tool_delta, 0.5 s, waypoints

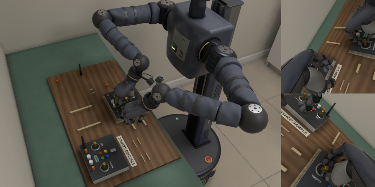R -63 945 902, 5 100 2, -84 5 -54, 17, tips 15 31 124, 24 62 125, 6 62 125, -10 40 66, -21 39 59. L -21 880 747, 0 100 0, 98 0 -18, 23, tips 15 -28 125, 23 -66 126, 7 -66 125, -10 -40 66, -22 -39 60. Base. Camera 1018, 1 69 72, 100 -1 0

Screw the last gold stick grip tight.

R500500500512488391501t500500500i500500499m500500500r500500500l501500500 L500500500500500500499t500500500i500499500m500499500r500499500l500500500 B500500500
